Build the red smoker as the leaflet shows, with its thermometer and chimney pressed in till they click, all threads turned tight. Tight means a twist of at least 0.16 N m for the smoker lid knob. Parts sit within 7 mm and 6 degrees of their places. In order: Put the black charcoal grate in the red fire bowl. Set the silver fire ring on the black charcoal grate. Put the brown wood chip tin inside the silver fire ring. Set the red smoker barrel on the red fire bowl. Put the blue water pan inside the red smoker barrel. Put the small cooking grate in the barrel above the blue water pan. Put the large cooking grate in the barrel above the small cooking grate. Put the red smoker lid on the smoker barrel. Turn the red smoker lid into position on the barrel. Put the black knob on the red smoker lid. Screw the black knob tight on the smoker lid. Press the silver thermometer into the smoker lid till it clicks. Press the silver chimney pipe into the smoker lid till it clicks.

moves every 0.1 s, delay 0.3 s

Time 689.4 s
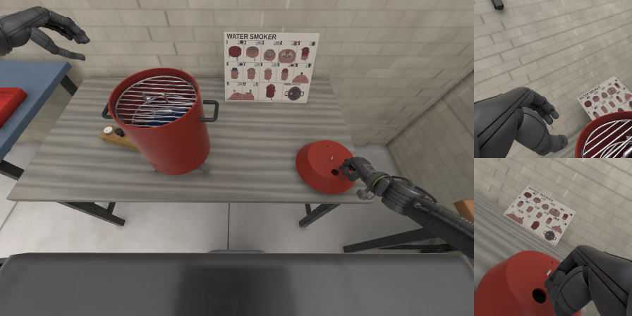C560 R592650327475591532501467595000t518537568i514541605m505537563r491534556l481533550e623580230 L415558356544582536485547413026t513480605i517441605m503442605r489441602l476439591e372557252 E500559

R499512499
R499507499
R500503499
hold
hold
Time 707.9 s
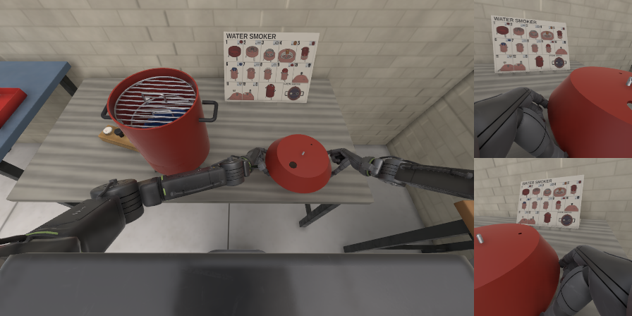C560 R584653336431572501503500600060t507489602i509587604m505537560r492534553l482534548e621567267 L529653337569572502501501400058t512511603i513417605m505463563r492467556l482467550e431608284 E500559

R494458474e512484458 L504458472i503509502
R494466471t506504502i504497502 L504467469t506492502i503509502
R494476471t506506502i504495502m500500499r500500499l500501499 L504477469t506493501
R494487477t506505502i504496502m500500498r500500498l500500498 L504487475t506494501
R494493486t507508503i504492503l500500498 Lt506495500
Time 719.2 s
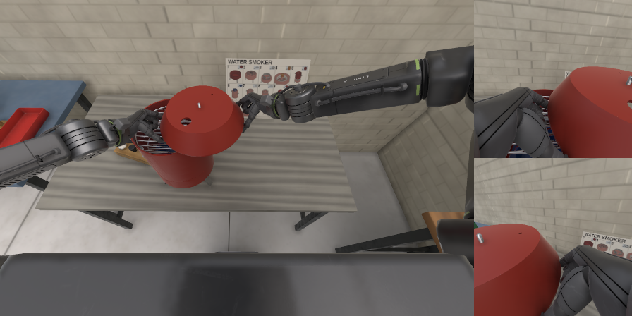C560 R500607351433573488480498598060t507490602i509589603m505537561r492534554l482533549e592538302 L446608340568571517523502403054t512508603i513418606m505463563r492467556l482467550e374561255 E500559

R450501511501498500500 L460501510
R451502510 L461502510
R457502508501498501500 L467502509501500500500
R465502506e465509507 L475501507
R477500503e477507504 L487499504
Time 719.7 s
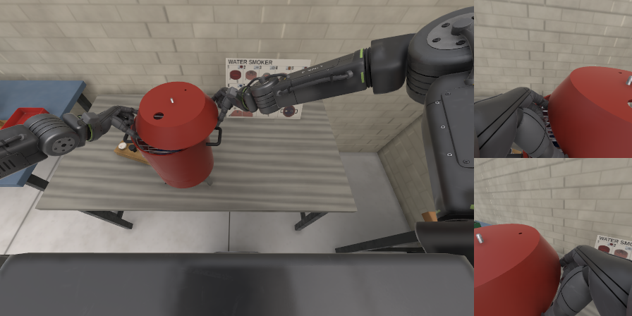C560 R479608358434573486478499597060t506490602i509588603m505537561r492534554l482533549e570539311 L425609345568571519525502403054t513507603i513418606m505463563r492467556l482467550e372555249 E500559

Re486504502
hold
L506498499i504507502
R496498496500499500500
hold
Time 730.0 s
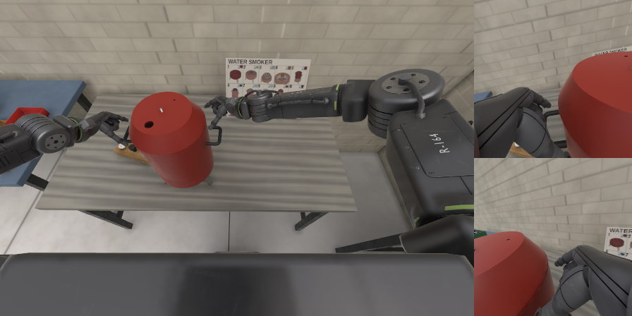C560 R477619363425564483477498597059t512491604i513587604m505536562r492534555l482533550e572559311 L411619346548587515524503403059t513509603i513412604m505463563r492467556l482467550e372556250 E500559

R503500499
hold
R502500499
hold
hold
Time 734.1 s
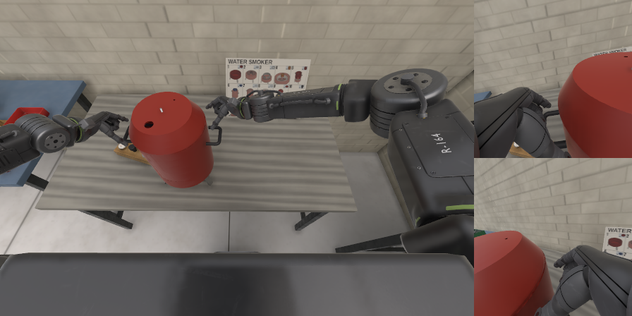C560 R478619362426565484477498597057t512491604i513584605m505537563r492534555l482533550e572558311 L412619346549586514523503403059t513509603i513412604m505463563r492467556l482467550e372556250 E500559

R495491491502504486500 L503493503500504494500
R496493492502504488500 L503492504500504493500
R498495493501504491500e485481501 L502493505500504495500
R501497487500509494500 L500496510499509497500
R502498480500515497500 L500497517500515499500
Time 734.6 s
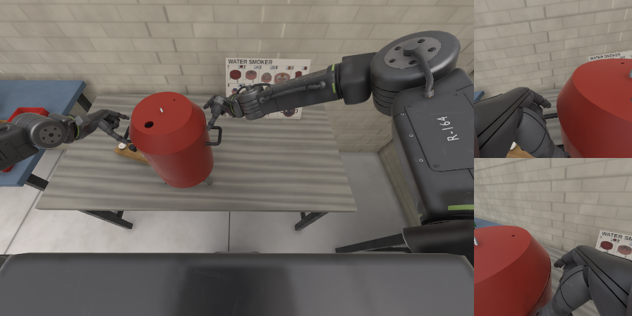C560 R476617360438578489482500598057t512491604i513584605m505537563r492534555l482533550e565544313 L412617347555583512520501402059t513509603i513412604m505463563r492467556l482467550e373557251 E500559

R502499475500520499500 L501498523500521499500
R501499474500521500500 L502498525501522499500
R500499476500519500500e499516501 L503498522501520499500
R499499480500515500500 L504498516501516500500
R495498488501510500500e495518501 L507498509501510500500
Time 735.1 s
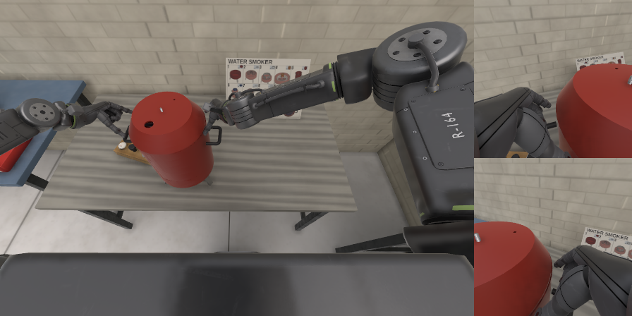C560 R476616354441581500500500600057t512491604i513584605m505537563r492534555l482533550e565544313 L412616353558581501502499400059t513509603i513412604m505463563r492467556l482467550e374560257 E500559

R492499494e495517501 L510498502e505504511
R492499498 L511499499e502499504
R492499500 L510498498
R494500500 L508500497
R495500501500499500500i500504499 L506499497500499501500
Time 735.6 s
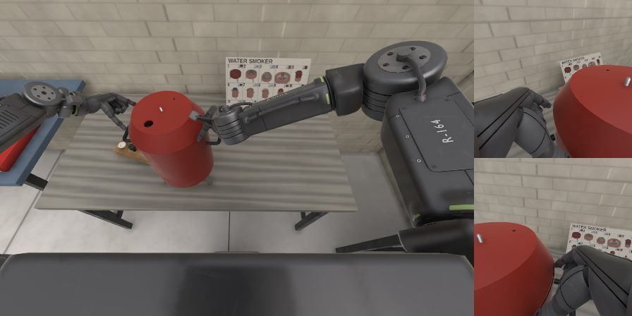C560 R474615348442581510517500598057t512491604i513584605m505537563r492534555l482533550e565550313 L414615358558581491484500401059t513509603i513412604m505463563r492467556l482467550e379566267 E500559

R497500504500495500500t501500500i502504499 L504500494500496500500
R499500508499491500500i502504499 L502500490500491500500
R500500514499485500500 L502501483500485500500
R501500519500480501500t502503501i502498501 L502500478500480500500t503500501
R501500522500477501500t501509503i501491503m500500499l501500499e500487500 L504500475500478500500i501502501e491488480
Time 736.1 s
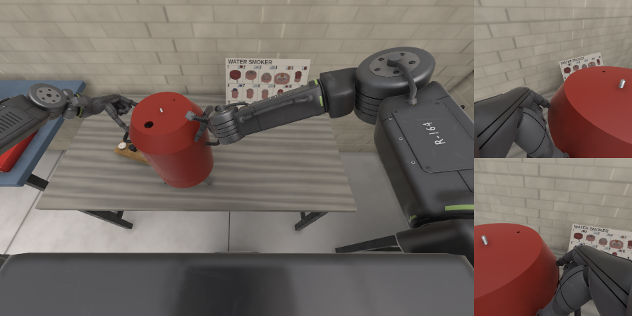C560 R472616350442581508514500599063t511488603i512590603m505537563r492534555l482533550e563552313 L416616357558581493488500401060t511510603i512411604m505463563r492467556l482467550e378564265 E500559

R500501523500476501500t501512504i502488504m500500497r500500497l501500498e491481501 L505500474500477500500e490483473
R497501523500476500500t501509503i502491503 L507501474500477499500t504498500i501504501
R494502522500476500500t501508502i502492503m500500497l500500498 L510501475500477499500t506497501i501504502
R491500523500476501500t501504501i502495502m500500497r500500498l500500498 L512501476500477499500i501505502
R489498524500476502500t500501500i502498501r500500498l500500498e445482498 L513501477501477499500t506496501i501507503
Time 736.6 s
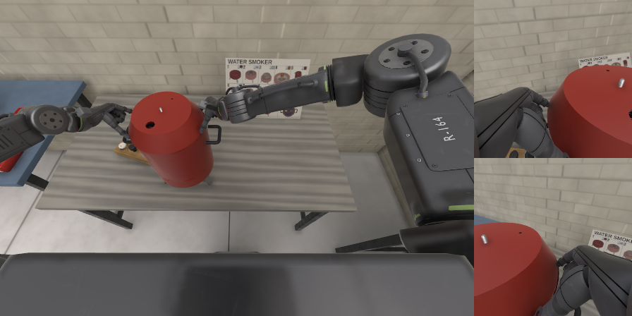C560 R472616358442581492487500599056t512493604i511586605m505537561r492534554l483533549e564548314 L416616350557582509515500401062t509511603i513410603m505463563r492467556l482467550e373559256 E500559

R487498523500475501500t500499500i503501500m500500498l500501499e449500497 L514501478501476499500t506495501i501510504
R487500519500475499500t501499500i503502500r499501500e461520498 L514500480501477499500t506495501i501511504
R490501514499478498500t503502501i503501500m500500501l500500501e470531498 L515499482501480499500t506497501i501511504
R493501509499483499500t503503501i503501500m500500502r500500501e477533499 L515499486502484499500
R496501504499489499500t502503501r500500502l500500501e484525498 L512499491501489499500i501510503
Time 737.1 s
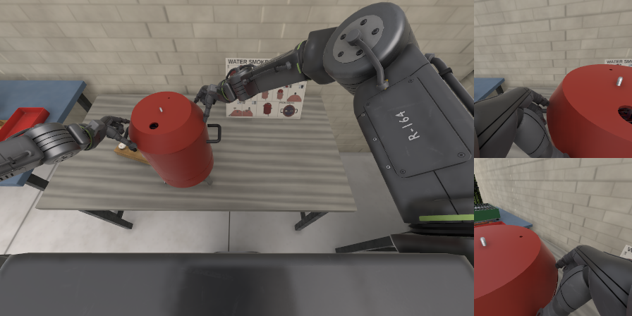C560 R469616368446580474455499589058t510490603i510584605m505537557r492534551l482533546e547539313 L420616341551582527547500412061t512509603i513408603m505463563r492467556l482467550e372554248 E500559

R498501501t502502501i502501500m500500502l500500501 L507499495
R502501500 L501500495
R506501502r500500501l500500501 L496500494
R509501504m500500501 L494500492i502506502
R510500505 L493500492t501497500i501504501
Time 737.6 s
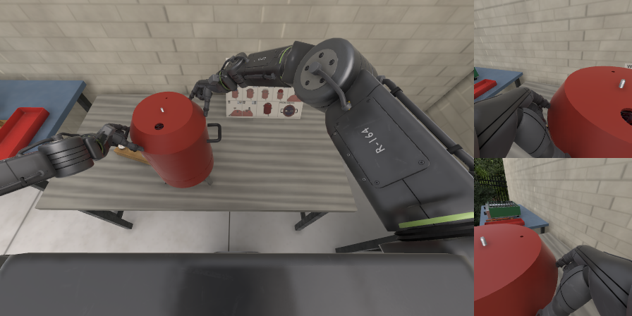C560 R467615371453581464439500579059t510490603i511586604m505537559r492534553l482533547e538548313 L422615336546581537562500422060t514510603i512413604m505463563r492467556l482467550e372555247 E500559

R508499503 Lt497501500i501500500
Rt500499500i500502500m500500502r500500502l501499502 L498499496t495502500i499495498
R503499499 Lt496503500i499493498
hold
hold
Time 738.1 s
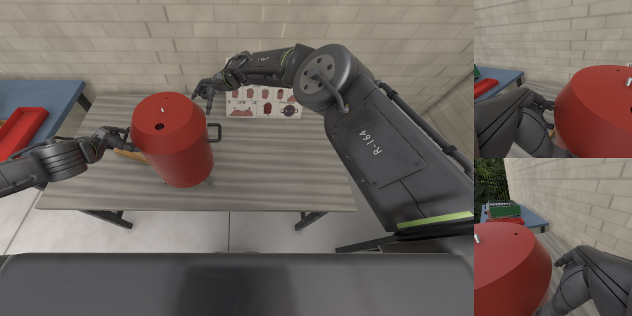C560 R470616373454581463438500579057t512492604i512586605m505536560r492534554l482533548e539550313 L420616334546581537563500422054t516508604i514418606m505463563r492467556l482467550e371553244 E500559

hold
hold
R504499497500502500500e508499500 L500499500500502501500
R505499495501504500500e514493502 L498499502501504501500
R506499493501506500500e517491503 L497500504501506501500
R507499492501507501500 L497500505500507500500
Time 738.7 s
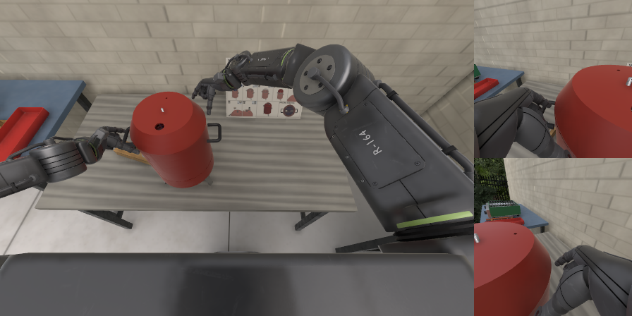C560 R470616373454581464438500579059t512491604i513588604m505536562r492534555l482532550e539550313 L420616334546581537562500422060t513510603i513412604m505463563r492467556l482467550e371552244 E500559

R508498487500511501500 L494500509500511500500
R510498482500516500500 L491500514499516500500
R512498477500519500500 L489500519500520500500
R512499475500521500500 L490498521500521500500
R511499474500521500500 L491497523501522500500
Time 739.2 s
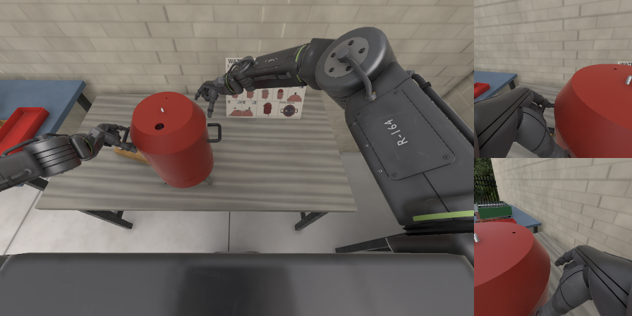C560 R472616370449581470448499585059t512491604i513588604m505536562r492534555l482532550e547546314 L418616336549581531553500415060t513510603i513412604m505463563r492467556l482467550e371552244 E500559

R509500474499522500500 L492497524501521500500
R508499474500522500500 L494498525502522500500
R506500473500522500500 L496498525501522500500
R504499473500521500500e501494499 L498498525501522500500
R503500473500521500500 L501497524501522500500
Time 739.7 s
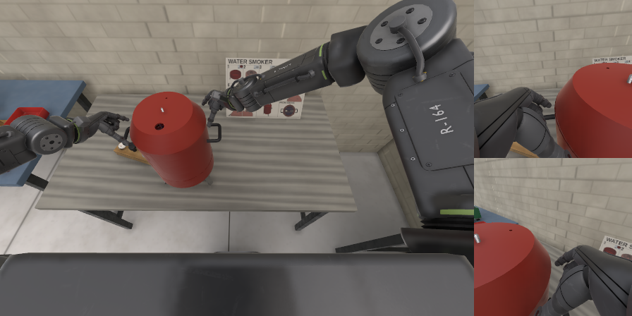C560 R476616361442581487477499597059t512491604i513588604m505536562r492534555l482532550e557537313 L414616345556581514525499403060t513510603i513412604m505463563r492467556l482467550e372555249 E500559

R501499473500521500500 L503498524501523500500
R499499474500521500500 L504498523501522500500
R499500477500519499500 L505498520501519499500
R498500482500515499500e484502501 L505498515501515500500
R495500489500509500500e483499500 L508498508501509500500
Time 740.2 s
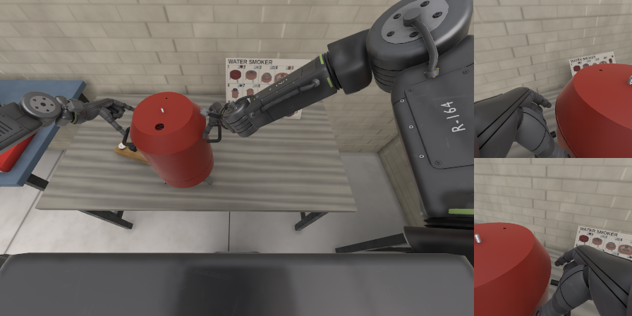C560 R477616350441581507511499599059t512491604i513588604m505536562r492534555l482532550e558535313 L413616357558581494490500401060t513510603i513412604m505463563r492467556l482467550e377564264 E500559

R492499495e486500500 L510499501e505502510
R491499499 L511499498e501498504
R492499500 L510499497
R494499501 L508499497
R496499501 L506499497
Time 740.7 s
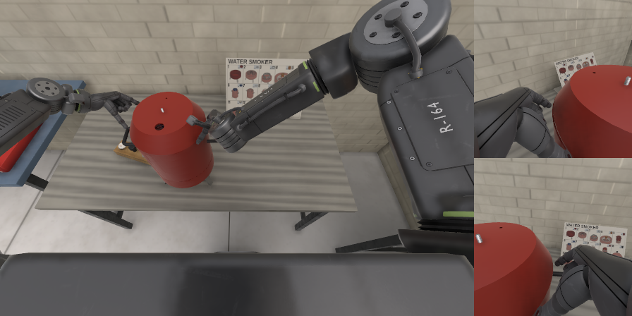C560 R474616346443581515525499597059t512491604i513588604m505536562r492534555l482532550e553536313 L415616360557581487477501403060t513510603i513412604m505463563r492467556l482467550e381567271 E500559

R498499504500496500500t501500500 L504499494500497500500
R500500508500492500500 L502499490500492500500t501496501i500504501r500500499
R501500514500486500500t503501501 L500500484500486500500t501491503i500509503m500500498r500500498l500500499
R502500518500482500500i502499501 L500501480500482500500t502485504i501515504m500500497r500500497l501500498
R502500520500479500500t503504502e510499500 L501501477500479500500t503491502i501511503
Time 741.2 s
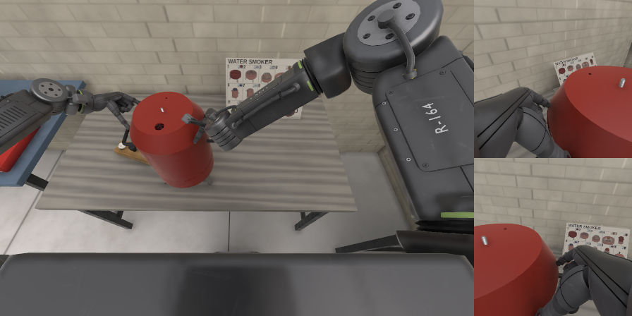C560 R472615348443581513521499598062t511488602i511589603m505536562r492534555l482532550e552536313 L417616359557581489480501402060t511510603i512411604m505463563r492467556l482467550e380565269 E500559

R501500522500478500500t503506502i503497501e506500500 L503502476500478500500t503497501i501505501m500500497r500500497l501500498
R499501523500477500500i504496502e500500500 L505503475500478500500t503502500i501501500l500500498
R497501523500477500500t502507503i504496502 L507503475500478499500t503504500i500499500m500500497r500500498l500500498
R495501522500477500500i504496502 L509502475500479499500t503504499i500499500r500499499l500499499
R494501521500477500500t501507502i504496501 L510501476500479498500m501500500
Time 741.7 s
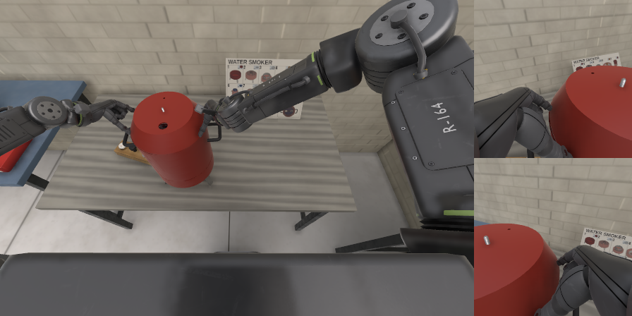C560 R472616355442581499497499600064t513487602i511590603m505536562r492534555l482532550e556536313 L416616353557582504506501400048t509501605i512418606m505463559r492467552l483467547e375560260 E500559

R492501520500477501500 L511501477500479499500t504503500i500502501r500499501l500500501
R491501519500477501500i504496501 L512501478500478499500i501502501m500500502
R489500518500477500500t501505501i504498501 L514500479501478499500m500500502r500500502l500501502
R488500517500477500500i504497501e471528500 L514500481501478499500
R488500514500480500500i503496501e473533500 L513499484501481499500t504499501m500500502
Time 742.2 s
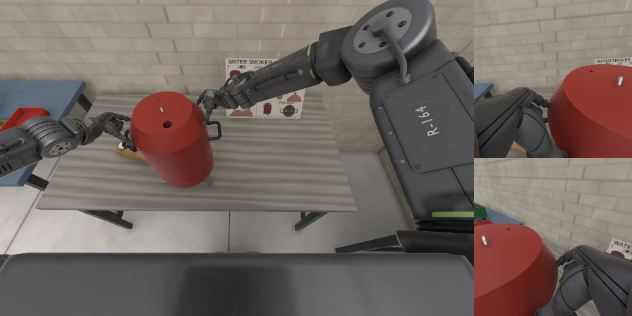C560 R470616365445581479463499593058t513491604i513587604m505536562r492534555l482532550e551539314 L418616343553582522539500408059t509508604i512410603m506463558r492466552l482466547e372554248 E500559

R491501510500484500500i503495502e478534498 L512499487501485499500i501504502r500500501e501504503
R495502504500489500500t500502501i503495502e484525498 L509499492501490499500
R498502500t500501501i503494502e491516498 L506500495t504494502i501508503
R502502500i502493502e496512499 L501500495t504490503i501511503m500500498r500500498l500499499
R506501501t499500500i502492502e500511501 L497500494500500500500t504486504i501513504m500500497l501500498
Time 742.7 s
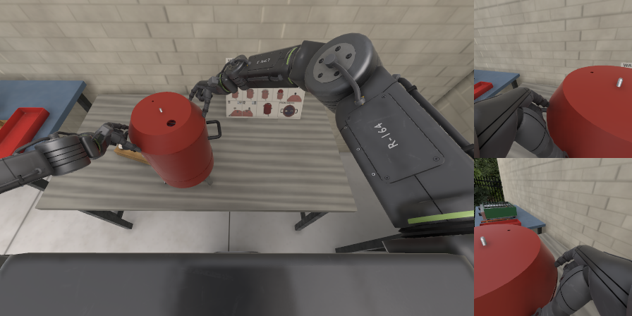C560 R467615371452581466441499580055t514493604i514584605m505536562r492534555l482532550e542549313 L422616336546581536561501421061t508511603i511410603m505463560r492466554l482467548e372555247 E500559

R509502503t500499500 L494501492t504488503r500500498l501499498
R510501504t499498499i500493501 L493501492t502493502i501505502m500500497r500500498l501499498
R508501503t500498499 Lt502499500i501500500r500500498l500500498
Rt500498499i499500500 Lt501504499i501496499m500500498r500499498l500500499
Ri498509499 Lt500509498i500490497m500500506r500500505l500501505
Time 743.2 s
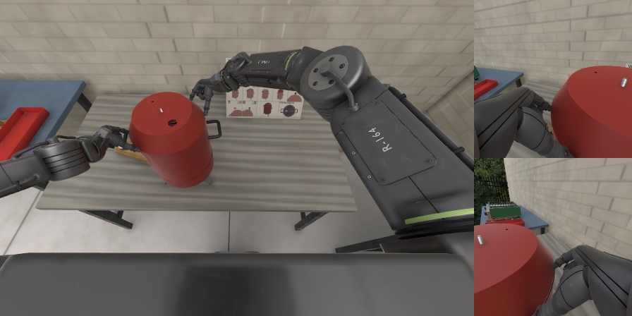C560 R469616373453581464439499579052t513492604i515577607m505536562r492534555l482532550e542552313 L420616334546581537562501422046t512501606i512421607m506463557r492466551l483466546e371553245 E500559

Ri498511498 Lm500501506
Ri499509498 Lm500500505
hold
hold
hold
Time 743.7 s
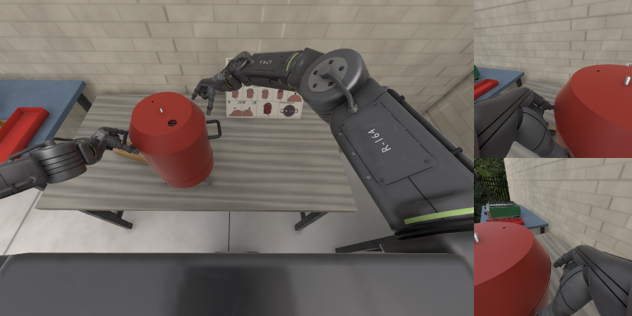C560 R470616373453581464438499579058t513491603i513586605m505536562r492534555l482532550e542553313 L420616334546581537562501422057t512509604i513415605m506464561r492466555l482467550e371552244 E500559

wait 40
R503499496500503500500 L499499500500502500500
R504499494500505499500 L497499502500504500500
R505498493500506499500 L496499504500505500500
R506499491499507499500 L495499505499506500500
R508499487499511500500 L492499510499511500500
R511499481500517500500 L490499515499517500500
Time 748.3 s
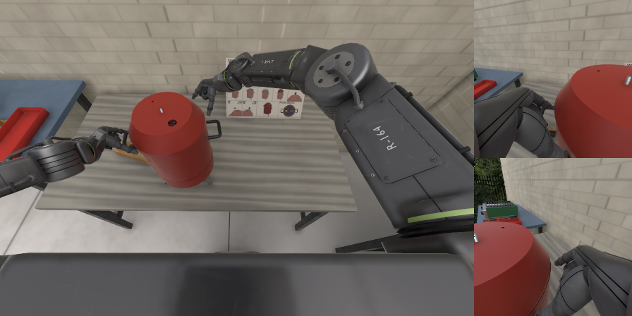C560 R470616372452581466442500581059t513491603i513588604m505536562r492534555l482532550e545550314 L419616334547581535559500420058t512510603i513415605m506463562r492466555l482467550e371552243 E500559

R512499476500521500500 L489499520500521500500
R512498473500523500500 L490498523501523500500
R511499472500523500500e510472496 L491498524501523500500
R510499472500523500500e502473495 L492497526501523500500
R507499472500523500500 L494498526501523500500
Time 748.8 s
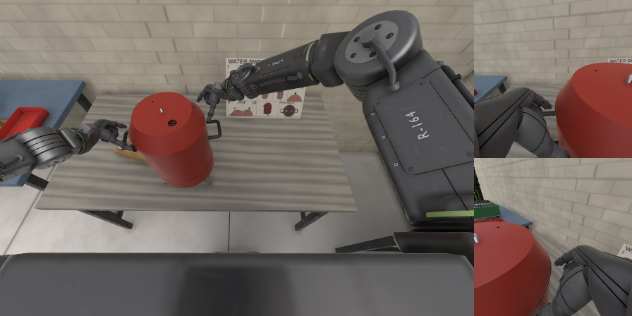C560 R473616365446581478463500593059t513491603i513588604m505536562r492534555l482532550e553539313 L415617341554581521539498408058t512510603i513415605m506463562r492466555l482467550e371553246 E500559

R505500472500523500500 L497497527502523500500
R504500472500523500500 L500497526502524500500e510516533
R502500471500522500500 L502497526501524500500e514519539
R500500472500522500500e487497499 L504497526501524500500e517519541
R498500472499522499500e488505501 L505498525501523499500
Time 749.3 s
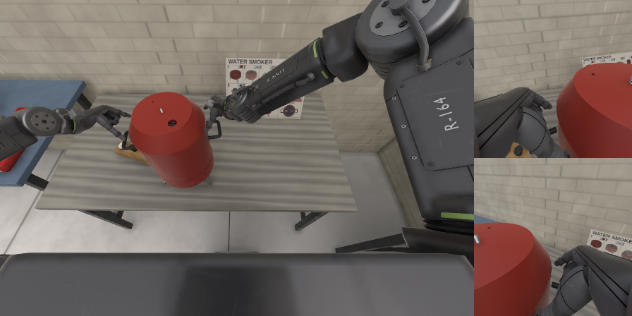C560 R476616355441581498496500600059t513491603i513588604m505536562r492534555l482532550e553529311 L412616352558581503507499400058t512510603i513415605m506463562r492466555l482467550e374559256 E500559

R498500476499520499500e491510502 L506498521501520499500
R497500480500516499500e491510502 L506498516501516500500
R495499488500510500500e492510502 L509499508501510501500
R491499495e491507501 L511499501
R491499500 L511499497
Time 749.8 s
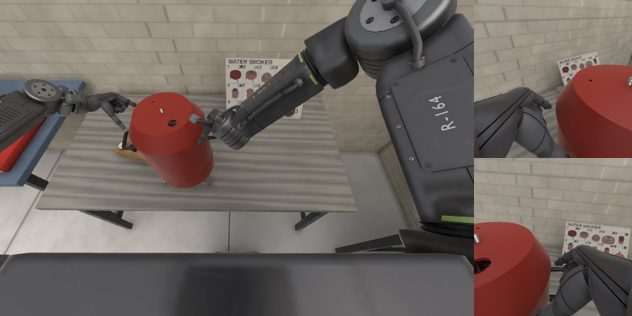C560 R475616345443581515526500596059t513491603i513588604m505536562r492534555l482532550e548530311 L413616361557581485475500403058t512510603i513415605m506463562r492466555l482467550e382567272 E500559

R492499501 L510499496500500500500
R494500501 L507499497
R496500502500499500500 L506499497
R499500504500496500500 L504499493500496500500
R501500508500491500500i500499500 L502500489500491500500t502499500i501497499
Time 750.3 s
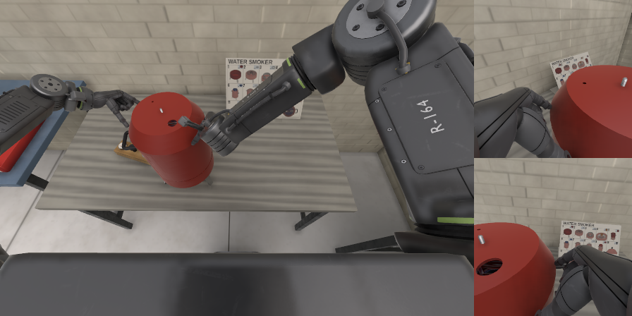C560 R472616344444581517531501595059t513491603i513588604m505536562r492534555l482532550e546532312 L416616362556581484471500404058t512510603i513415605m506463562r492466555l482467550e383567274 E500559

R503500514500485500500e513500501 L500500483500485500500i501497499
R503500519500480500500i501498501e515500501 L499500479500481500500
R503500522500477501500t501502501e516501501 L499500476499478500500t503498501i501499500
R502500523500476501500i503500500e514505502 L501501475499477500500t504499501
R501500524500476500500t501503501 L503501474500477500500t504498501
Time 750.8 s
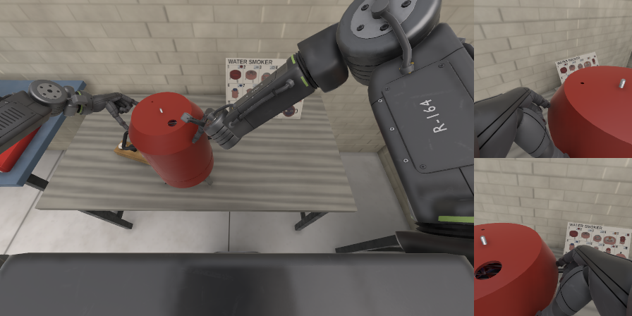C560 R472616348443581511520500598060t512489603i511587604m505536562r492534555l482532550e547532312 L417616359557581490483500402061t511511603i512411604m506463562r492466555l482467550e380565269 E500559

R499500524500476500500t501504501 L505501474500477499500t505498501i501502501
R497500523500476500500t500504501i503501500 L508500474501477499500
R495500522500476501500t500503501i503502500 L510500475501477499500t506498501i500503501
R493501521500476500500t500503500i503503499 L511500475501477499500t506498500i500504501
R492501521500476500500i504502500 L512500477501476499500t506498500
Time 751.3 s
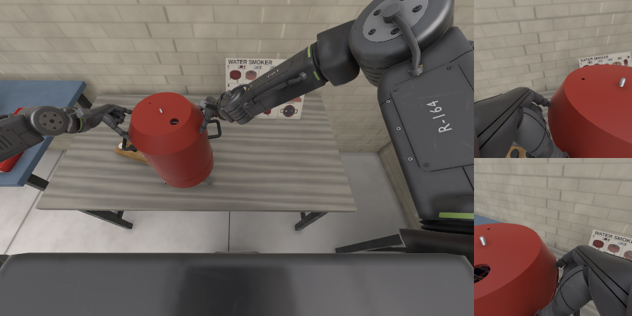C560 R472616358442581492487500599059t513490603i511586605m505536562r492534555l482532550e552533313 L416616349557582508515499401061t510510603i513409603m506463562r492466555l482467550e373558256 E500559

R490500520500476500500t501503500 L514500478501476499500t507498501
R488500519500476501500t501504501e476535501 L515499480501476499500t507499500i500505502
R489500516500479501500e477538501 L514499483501479499500t507498500
R491501511500484500500t503503501e480537498 L512498487502483499500t507497500e500504503
R495501505500490500500i503498501 L509499492t506496501i501505502
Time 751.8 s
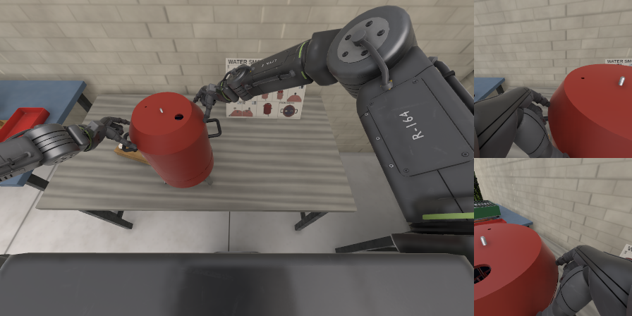C560 R469616367448581473454501589059t511492603i513590604m505536562r492534555l482532550e548540314 L419616340551582527547499412060t512510603i513410603m506463562r492466555l482467550e372554248 E500559

R498501501 L506499495501495500500i501505502
R502501501t503502500i503497501 L501500495t507497501
R506501502 L497500494
R509500504i501496502 L494500492t504497500
R510500505i500496502 L493499492t501498500
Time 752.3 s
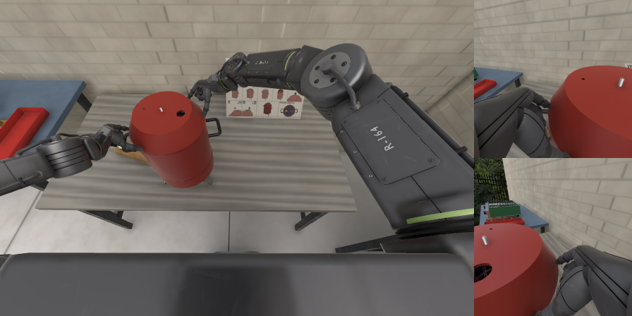C560 R467615371454581464439500579059t513493603i514591603m505536562r492534555l482532550e542551313 L422616336546581537562500422058t515509603i513413604m506463562r492466555l482467550e372554247 E500559

Rt499498501i499498501 L494499494t497501500i499498499
R505499501t498497501i498500500 L497499496t495503501i499496499
Rt498497500
Lt497502500
Ri499501500
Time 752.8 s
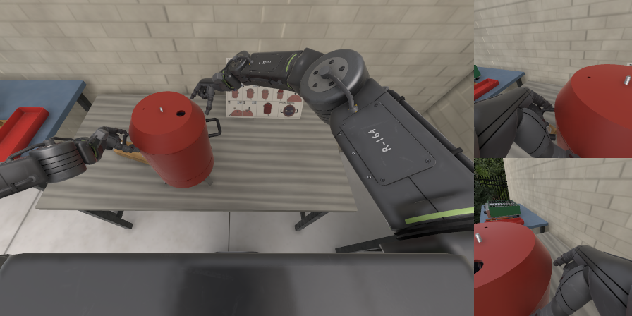C560 R469616373454581464439500579057t514492604i515586605m505536562r492534555l482532550e542553313 L419616334546581537562500422055t517507603i513416605m506463562r492466555l482467550e371552244 E500559

Lt499500500
hold
R502499498500501500500e502504500 L500499500500501500500
R503499496500503500500e509500501 L499499502500503500500
R504499495501504500500 L498499504500504500500
R504499494501505500500 L498498505500505500500
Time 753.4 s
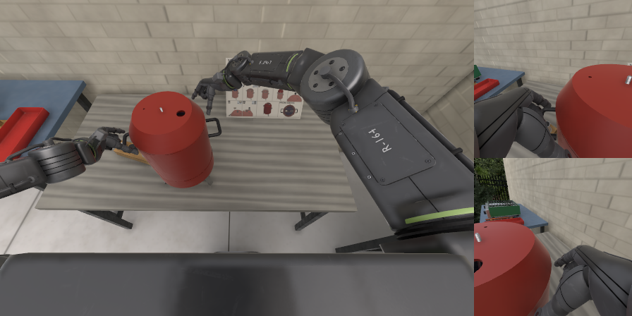C560 R470616373454581464439501579059t513490603i513586605m505536562r492534555l482532550e543553313 L419616334546581537562500422059t513510603i513412604m506463562r492466555l482467550e371552243 E500559

R505498491501508500500 L496499508500508500500
R508498486500512500500 L493499512500513500500
R510499483500515500500 L491500514500515500500
R510499483500515500500 L492499514500515500500
R506499485500511500500 L497498512501511500500
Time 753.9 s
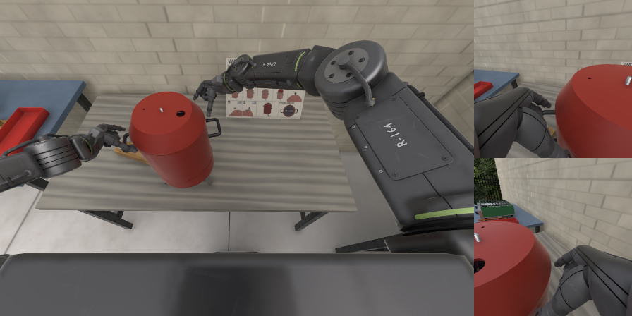C560 R471616371451581468445500584059t513490603i513586605m505536562r492534555l482532550e547550314 L418616336549581533556500417059t513510604i513412604m506463562r492466555l482467550e371552244 E500559

R499499489 L504497509
R494500492 L508498506
R493500494 L509499504
R494499495 L508500502
R495499496 L507499501
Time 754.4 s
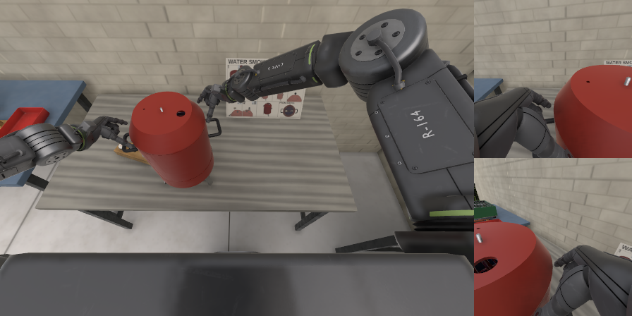C560 R472616366447581477460500592059t513490603i513586605m505536562r492534555l482532550e553541314 L416616341554581524542500409059t513510604i513412604m506463562r492466555l482467550e371553246 E500559

R494499498500498501500i501502500 L507499498500498500500
R494500501500494501500 L507500494500495500500
R493500506500489500500i502500500 L508500489500490500500
R492500511500485500500 L510500485500485500500i501502501
R491500512500483500500t502503501i503498501 L511500485500483500500
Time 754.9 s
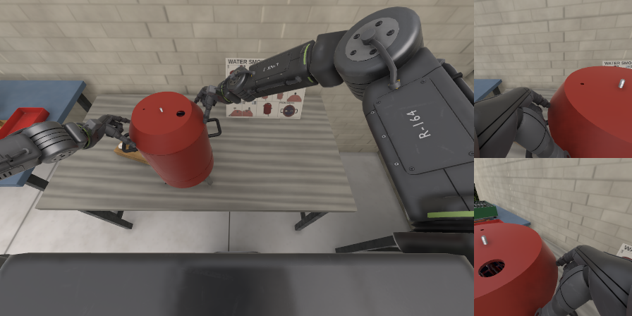C560 R470616365446581477459500591061t512489603i511590603m505536562r492534555l482532550e551540314 L419616342553581525542500409061t511511603i512411604m506463562r492466555l482467550e372554248 E500559

R491500511500484500500i503497501e479537498 L510500486500484500500t503498501i501504502
R494501507500488500500t501504502i502497502e483531497 L508499490500488500500i501505502
Rt501505502e488519498 L506499493i501506502
R501501501t501506502 L503500495t504498501
R505501502t501506502i502497501 L498500494i500506502
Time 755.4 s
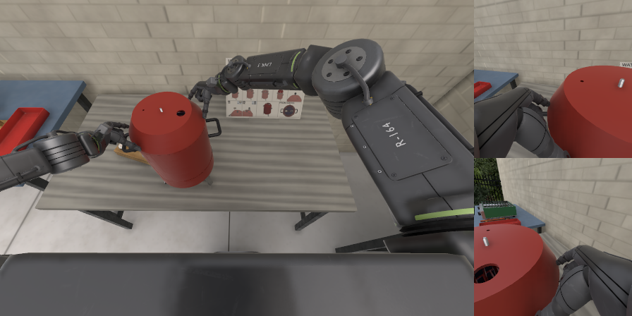C560 R466615370453581465440500580063t512487602i513589603m505536562r492534555l482532550e545552314 L422616337547581535561500420061t511510603i513409603m506463562r492466555l482467550e372554247 E500559

R508501504t501506502i501496501 L494500493t504498501
R511501505 L492500492i500505502
R510500504i499499500e502509500 L494499493t499500500i500502501
R507499502t499499500i498502500 L496499494i500498499
Rt499497499 Li500497499
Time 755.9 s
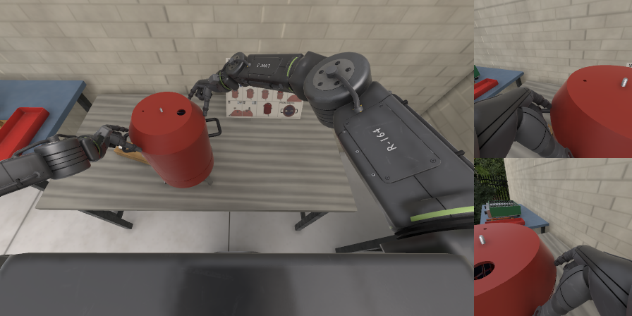C560 R467616372454581464439500579057t514492604i514586605m505536562r492534555l482532550e543554313 L421616335546581536563500422057t515509604i513414605m506463562r492466555l482467550e372554246 E500559

Rt499497499 Lt499501500i500496499
L501499499
hold
hold
L501499499501500500500
